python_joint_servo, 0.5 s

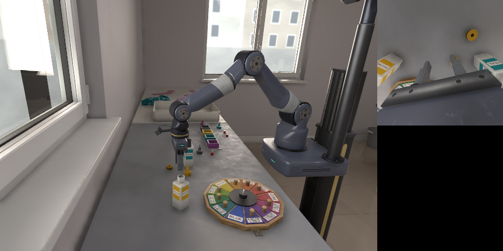R joints -16 57 60 0 63 11, 617 160 78, 0 1 -100, 9 -100 -1, 50. Torso joints 501. Base. Camera 678 1009 531, -11 -94 -32, -99 10 3
arm.servo_j([-0.276, 0.996, 1.039, 0.006, 1.099, 0.188])
arm.gripper.move(0.050)
torso.move(0.501)
base.move(0.000, 0.000, 0.000)

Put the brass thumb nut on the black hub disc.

arm.servo_j([-0.109, 1.060, 0.972, -0.001, 1.101, 0.006])
